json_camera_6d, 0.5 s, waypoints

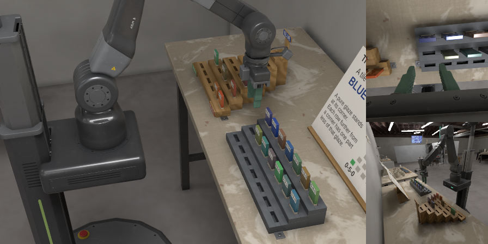R 211 -69 1469, 3 80 60, 20 58 -79, 45. Base. Camera 1802, -3 -80 -59
{"arm": {"position": [0.211, -0.069, 1.469], "rotation": [0.979, -0.142, 0.147, 0.203, 0.582, -0.787], "gripper": 0.045}, "base": [0.000, 0.000, 0.000]}

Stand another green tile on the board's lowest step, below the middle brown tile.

{"arm": {"position": [0.225, -0.007, 1.439], "rotation": [0.979, -0.141, 0.147, 0.203, 0.577, -0.791], "gripper": 0.045}, "base": [0.000, 0.000, 0.000]}
